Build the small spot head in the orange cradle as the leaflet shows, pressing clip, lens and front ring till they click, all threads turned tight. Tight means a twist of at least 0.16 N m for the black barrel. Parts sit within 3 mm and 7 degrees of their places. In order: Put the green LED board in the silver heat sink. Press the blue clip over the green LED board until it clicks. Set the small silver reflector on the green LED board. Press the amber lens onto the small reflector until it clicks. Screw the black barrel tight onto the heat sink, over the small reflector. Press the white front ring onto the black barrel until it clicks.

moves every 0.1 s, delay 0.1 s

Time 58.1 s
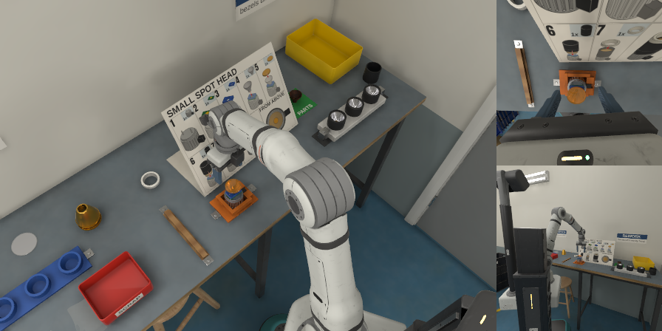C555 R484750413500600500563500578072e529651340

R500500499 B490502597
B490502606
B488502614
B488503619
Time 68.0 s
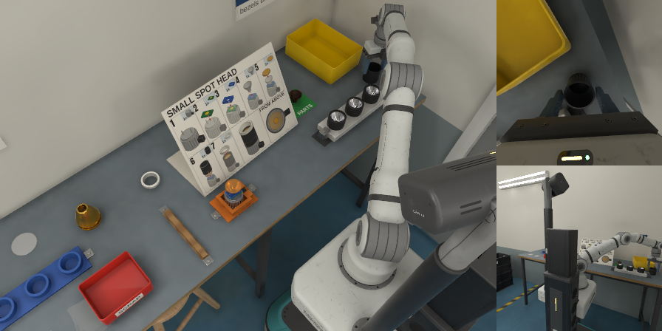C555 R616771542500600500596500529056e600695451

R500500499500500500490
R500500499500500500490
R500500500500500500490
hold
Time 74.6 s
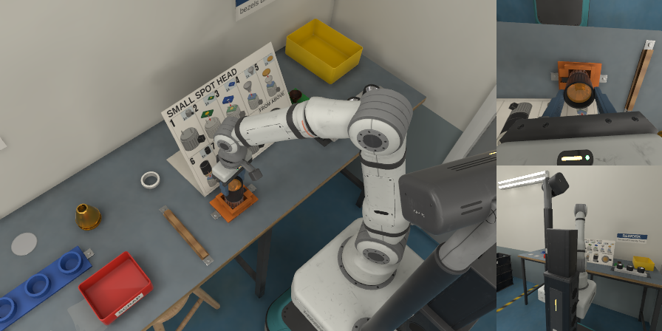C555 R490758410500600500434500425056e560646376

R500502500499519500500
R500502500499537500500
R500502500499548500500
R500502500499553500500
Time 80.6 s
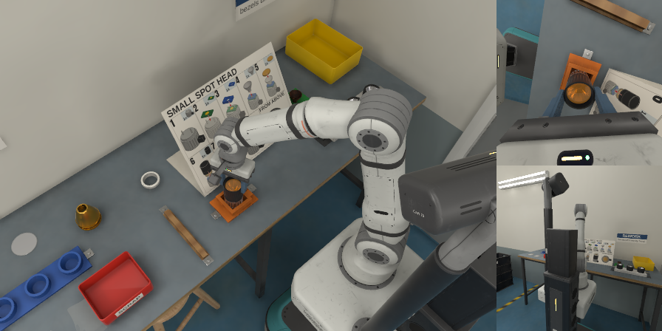C555 R490758410500600500416500553055e560646376

R500500499499545500490
R500500500499552500490
R500500500500555500500
R501500500500556500500
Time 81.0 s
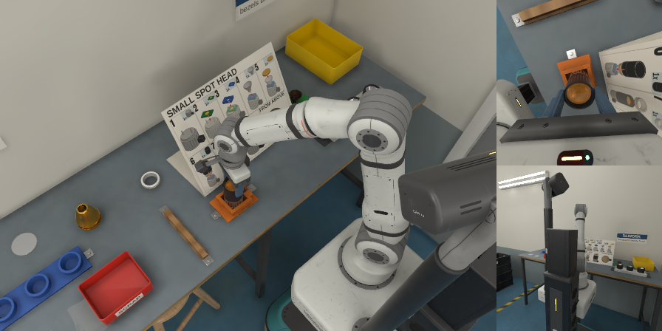C555 R490758410500600501477500597055e560646376

R501500500499556500500
R500500500499555500500
R500500500499555500500
R500500499500556500500
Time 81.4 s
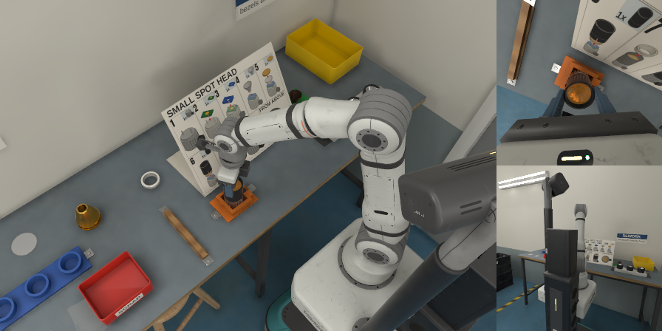C555 R490758410501600500548500588055e560646376

R500500499500556501500
R500500500499556501500
R500500500499556501500
R500500500499555500500
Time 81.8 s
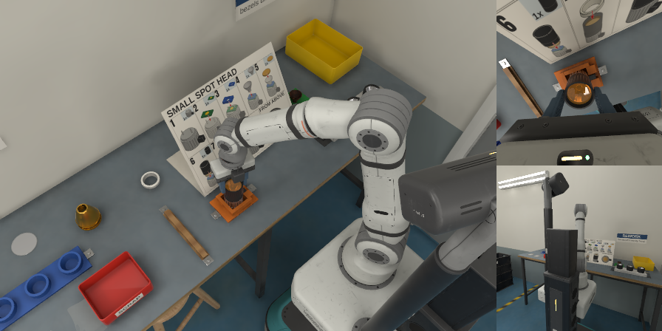C555 R491758410500600500597500523055e560646376

R500500500500555500500
R500500500500556501500
R500500500500556501500
R500500500500555501500
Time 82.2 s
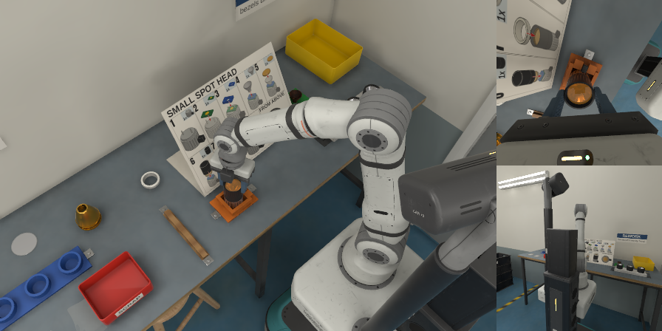C555 R491758410500600500576500435055e560646376

R500500500500555500500
R500500500500556500500
R500500500500556500500
R500500500500552501500
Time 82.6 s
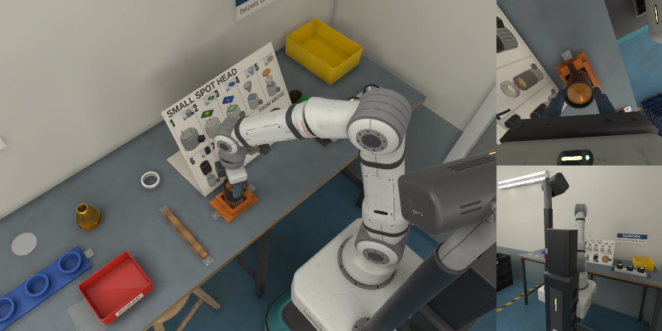C555 R490759410500600500513500401055e560646376

R500500500500532500500
R500500500500512500500
hold
hold
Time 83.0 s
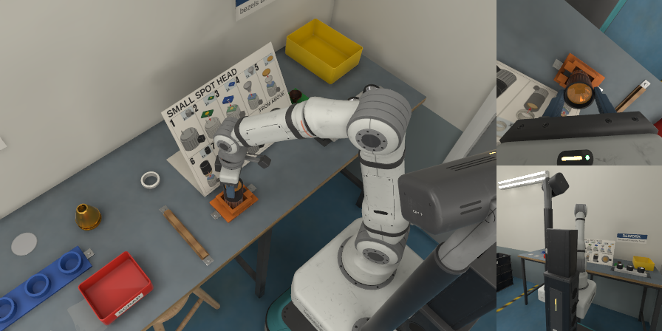C555 R490759410500600500484500401055e560646376

R500500500500498500511
R500500500500495500500
R501500500500484500500
R501500500501472500500
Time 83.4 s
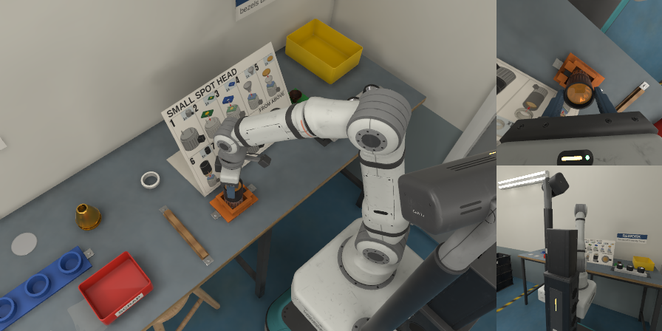C555 R491759410500600500495500400066e560646376

R500499500501459500500
R499499500500449500500
R500500501500445500500
R500500500500445500500
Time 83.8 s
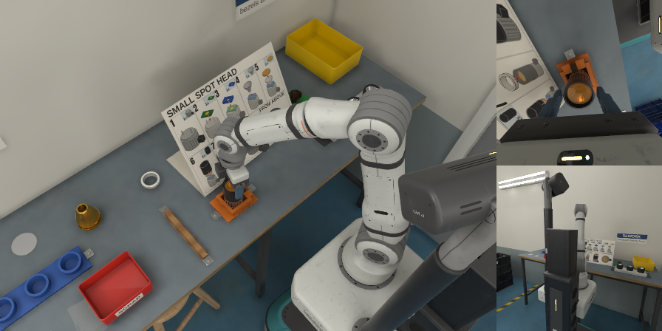C555 R491759410500600500569500428066e560646376

R500500500500445500500
R500500500500444500500
R500500500501444500500
R500500500501444500500
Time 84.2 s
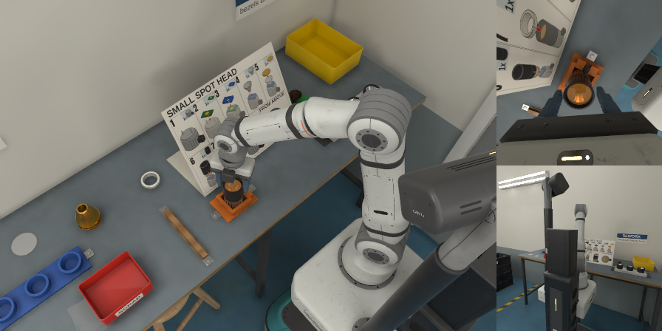C555 R490759410500600500600500492066e560646376

R500500500500445500500
R500500500500445500500
R500499500500444500500
R500499500501444500500
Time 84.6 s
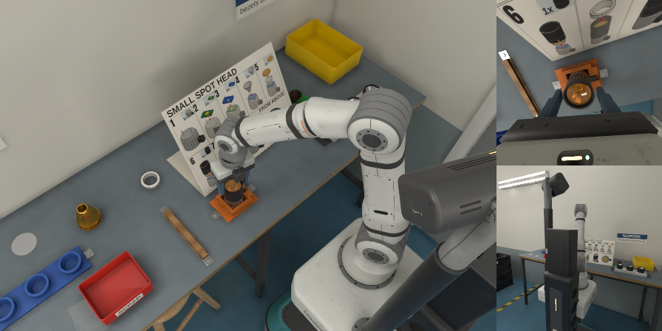C555 R490758410500600500565500576066e560646376

R500500500501445500500
R501500500500445500500
R500500500500444500500
R500500500501444500500
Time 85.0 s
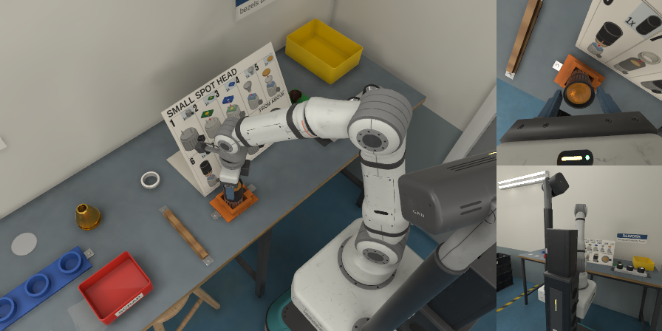C555 R490759410500600500487500599066e560646376

R500500500501444500500
R500500500501445500500
R500500500501445500500
R500500500500448500460
